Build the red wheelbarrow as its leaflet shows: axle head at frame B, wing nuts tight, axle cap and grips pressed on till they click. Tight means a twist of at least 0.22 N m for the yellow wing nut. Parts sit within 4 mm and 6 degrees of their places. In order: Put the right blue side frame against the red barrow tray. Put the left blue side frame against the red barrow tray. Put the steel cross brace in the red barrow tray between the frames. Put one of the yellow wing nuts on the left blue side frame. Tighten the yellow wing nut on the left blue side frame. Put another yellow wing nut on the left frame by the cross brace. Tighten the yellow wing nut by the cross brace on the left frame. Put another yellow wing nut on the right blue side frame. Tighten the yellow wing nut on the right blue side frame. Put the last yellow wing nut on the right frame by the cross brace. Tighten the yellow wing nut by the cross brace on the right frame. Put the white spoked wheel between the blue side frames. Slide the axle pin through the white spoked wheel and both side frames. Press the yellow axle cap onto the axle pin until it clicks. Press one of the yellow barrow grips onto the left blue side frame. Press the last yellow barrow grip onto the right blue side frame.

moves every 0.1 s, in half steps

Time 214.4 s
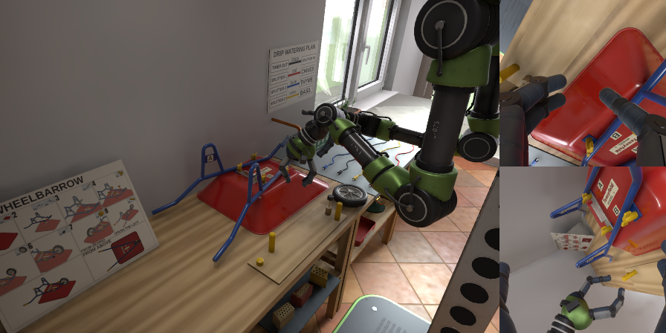C528 R556617530412539473543589488126t500412638i512586639m488587639e680603490 L539634477497600501400497509036t500527645i512474647m488474646e603604406

R534620484497432444500 L540502435499484494500
R546628503497440433500 L527498458498490496500
R554628516496448427500 L516498477499494498500
R566620522496454422500 L508498489
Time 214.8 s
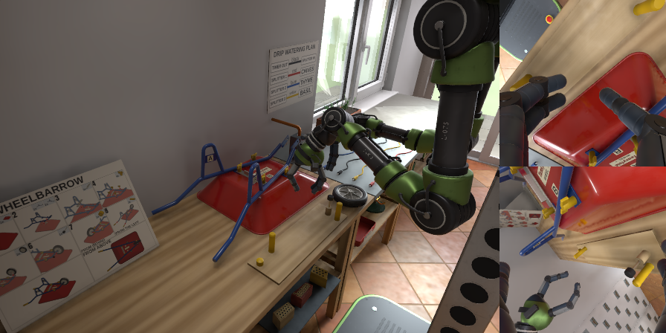C528 R563636528442561446569572506126t500412638i512586639m488587639e669604499 L544635469500600500400500502036t500527645i512474647m488474646e607602399

R574612525494460418500
R585598524496464418500
R593586522495468416500
R596568516495470420500
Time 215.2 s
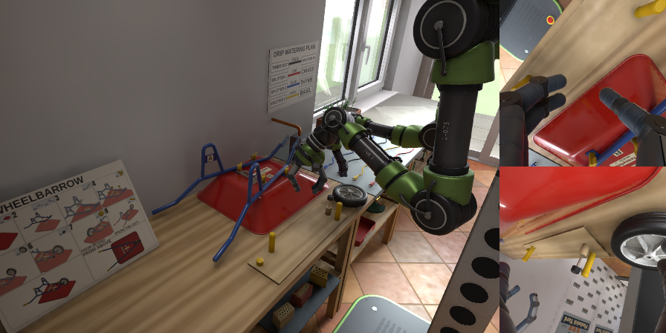C528 R576653531484575436590537521126t500412638i512586639m488587639e659603509 L544635468500600500400500501036t500527645i512474647m488474646e607602399

R596550507494474427500
R585532502495480443500
R569518496495486456500
R547510495498490472500
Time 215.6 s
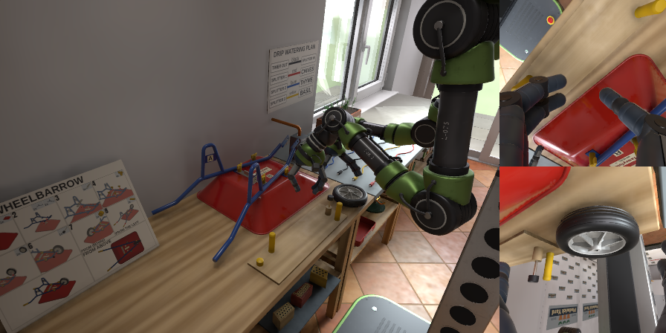C528 R590660532517573433595506531126t500412638i512586639m488587639e655602513 L544635468500600500400500502036t500527645i512474647m488474646e607602399

hold
R510500497499498494500
hold
hold
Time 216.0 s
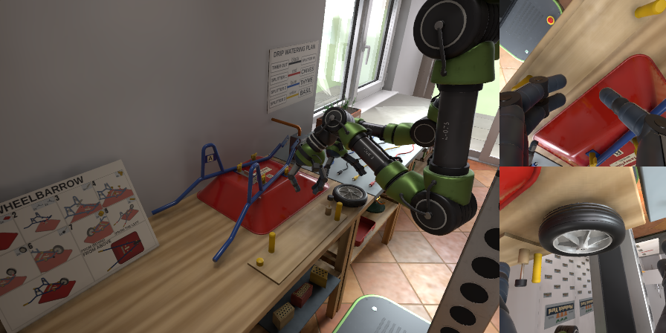C528 R593661532523571433594500533126t500412638i512586639m488587639e655602513 L544635468500600500400500502036t500527645i512474647m488474646e607602399

R502500499
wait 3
R502500499
hold
hold
R503502496
R507512486503498501500
